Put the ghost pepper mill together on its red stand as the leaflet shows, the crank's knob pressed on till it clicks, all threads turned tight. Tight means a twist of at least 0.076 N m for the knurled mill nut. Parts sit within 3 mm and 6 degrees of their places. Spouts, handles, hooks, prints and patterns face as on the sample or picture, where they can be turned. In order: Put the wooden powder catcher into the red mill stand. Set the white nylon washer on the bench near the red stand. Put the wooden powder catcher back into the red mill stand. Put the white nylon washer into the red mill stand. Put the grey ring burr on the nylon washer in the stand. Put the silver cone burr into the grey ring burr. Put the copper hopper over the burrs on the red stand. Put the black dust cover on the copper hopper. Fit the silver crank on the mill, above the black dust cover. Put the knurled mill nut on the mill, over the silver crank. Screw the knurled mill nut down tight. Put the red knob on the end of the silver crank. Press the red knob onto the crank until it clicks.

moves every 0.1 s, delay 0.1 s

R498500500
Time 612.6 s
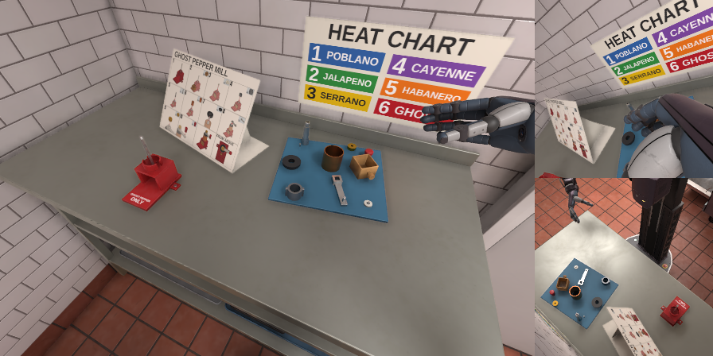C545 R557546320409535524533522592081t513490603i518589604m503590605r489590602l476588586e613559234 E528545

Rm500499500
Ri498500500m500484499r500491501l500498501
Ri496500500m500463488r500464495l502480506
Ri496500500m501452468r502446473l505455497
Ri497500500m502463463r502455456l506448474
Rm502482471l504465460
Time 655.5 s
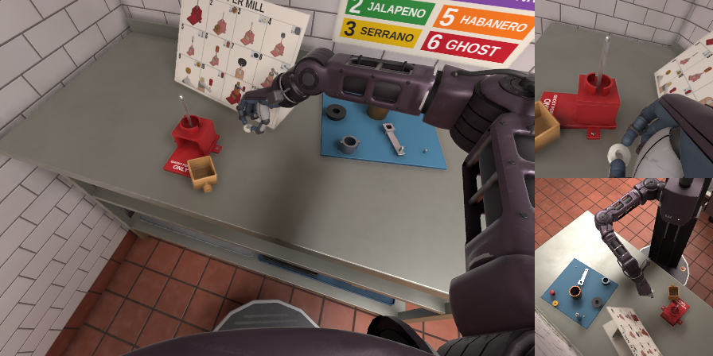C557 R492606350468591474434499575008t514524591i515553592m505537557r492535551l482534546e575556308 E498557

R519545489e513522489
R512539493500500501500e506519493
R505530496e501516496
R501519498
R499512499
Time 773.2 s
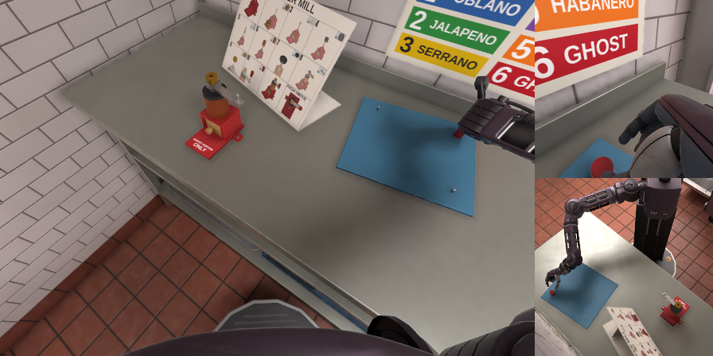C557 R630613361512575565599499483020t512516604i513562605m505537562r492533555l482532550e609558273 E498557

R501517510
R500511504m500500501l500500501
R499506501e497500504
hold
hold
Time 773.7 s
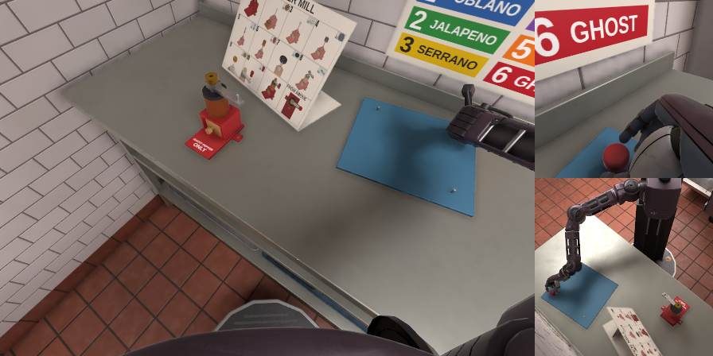C557 R631621365512575565599499483021t512516604i513563605m505537563r492533555l482533550e605561279 E498557

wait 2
Rt500505500i500496500
hold
Ri500496500
Rt500504500i500496500
Rt500503500i500496500
Rt500503500i500496500
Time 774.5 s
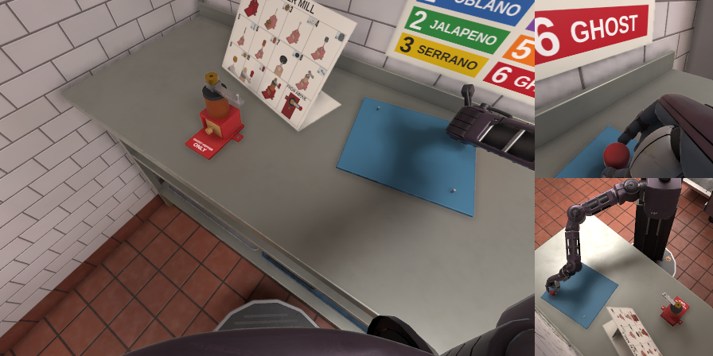C557 R631620365512575565599499483014t513521604i513559605m505537563r492533555l482533550e605561279 E498557

Rt500499500i500499500
Rt501505499i501494499m500500499l500500499
Rt501511497i501489497m500500497r500500498l500500498
Rt501515496i501486496l501500498
Rm500500497r500500497l501500498
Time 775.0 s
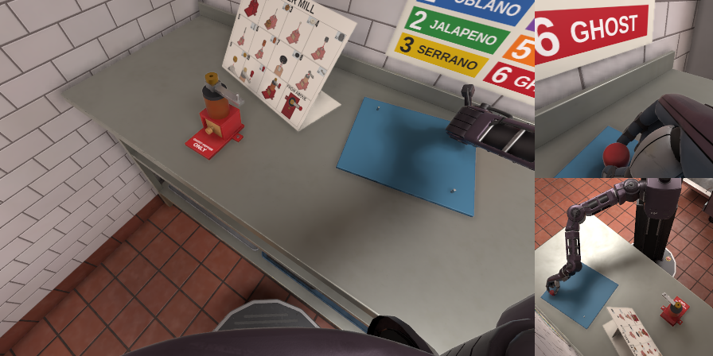C557 R631620365512575565599499483011t513523604i513556605m506537560r492533554l482533549e605561279 E498557

R499497500t501515496i502486496m500500497l501500498
R499494500r500500498
R499489500m500500497r500500498l500500498
R497484500
R490478502499498500500m500500497r500500498l500500498
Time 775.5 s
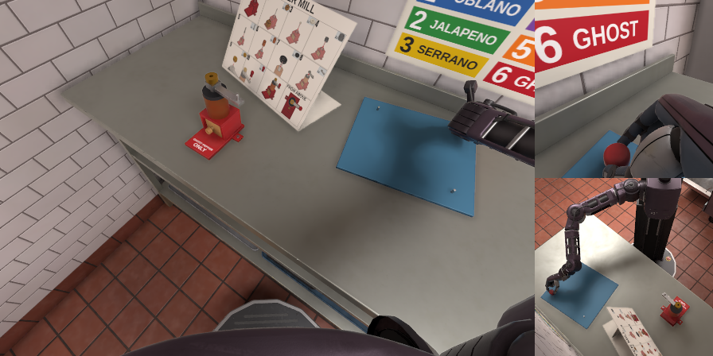C557 R631617365512575565599499483010t513523604i513556605m506537557r492533551l483533546e606560279 E498557

R482474506499495500500
R471472509498491500500m500500498r500501498l500500498
R461472512497487500500
R454474512497485500500m500501498l500501499e499487503
R450475511497484500500
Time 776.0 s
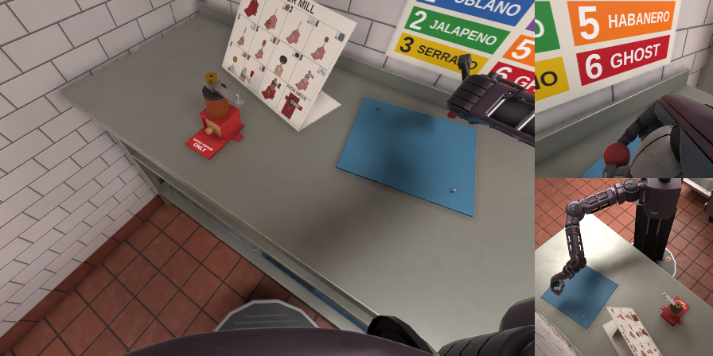C557 R617604370502577564600499498010t513523604i512556605m506537554r492534549l482533544e607556278 E498557

R448477508497483500500r499501499
R447479506498483500500
R446480505499483500500
R446482503499483500500
R446483501499483500500
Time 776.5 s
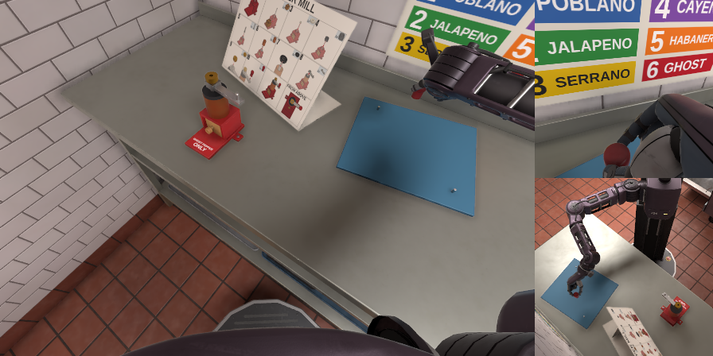C557 R589593374484579559596499527011t513523604i512556605m506538552r491535548l482534544e605551282 E498557

R444483499499483500500e492490510
R445484497500483500500e493489509
R444484496500483501500e491491511
R444486494500484501500e490495512
R444486493500484501500e489495513
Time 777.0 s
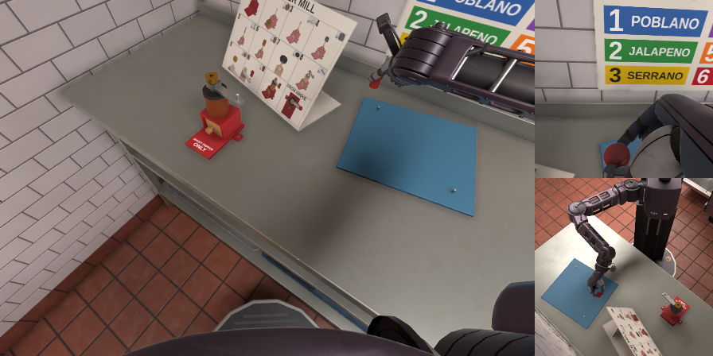C557 R560585373467580550583500555011t513523604i512556605m506538552r491535548l482534544e601547287 E498557

R445487492501484501500e489494512
R444489491501484501500e486494514
R445490490501485501500e484495515
R445490489502485502500e483495515
R444492487502484502500
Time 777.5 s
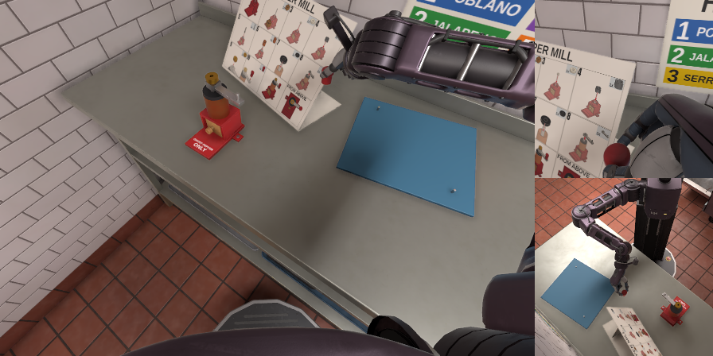C557 R531579368453579540565500576011t513523604i512556605m506538552r491535548l482534544e594544295 E498557

R444493486501485502500
R445496486501485502500
R446500487501486502500e477500516
R451502488501488502500e477502515
R458503490501491502500e478501513
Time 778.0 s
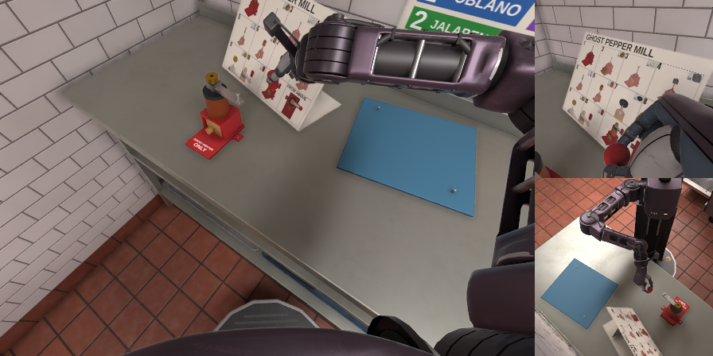C557 R502577361441576528543500590011t513523604i512556605m506538552r491535548l482534544e583543303 E498557

R471503493501494502500
R483502495
R493501497
hold
hold
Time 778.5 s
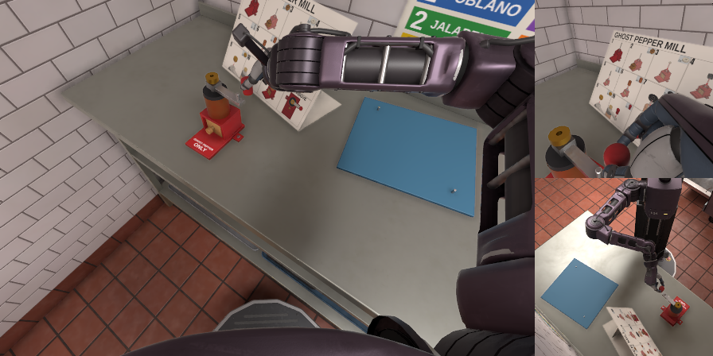C557 R491579359438574524536500593011t513523604i512556605m506538552r491535548l482534544e575544308 E498557

hold
R496500500501500500500
R493500501502500501500
R490501503502500502500
R487502503503500502500
R489502502
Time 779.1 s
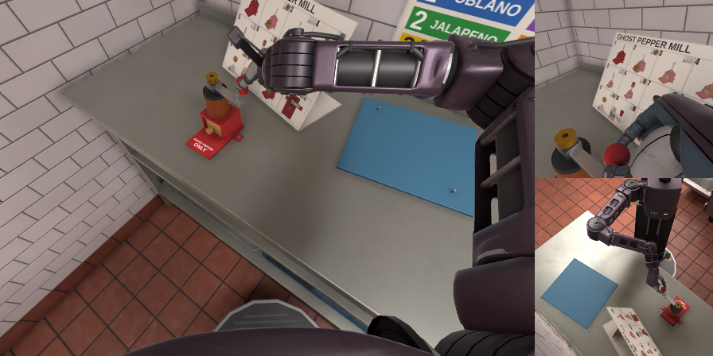C557 R489579360436573526536498593011t513523604i512556605m506538552r491535548l482534544e573545309 E498557

R492502501502500501500
R495503500
R497504500
R499505500
R499505499
